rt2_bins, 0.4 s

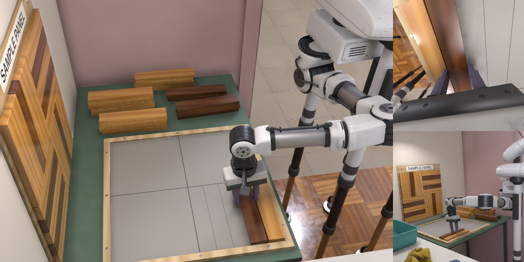R 559 279 35, -12 2 -99, 99 -11 -12, 44. Base. Camera 904 984 977, -20 -72 -67, -96 27 0

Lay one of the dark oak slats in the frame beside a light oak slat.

0 128 128 128 128 128 128 129 128 128 128
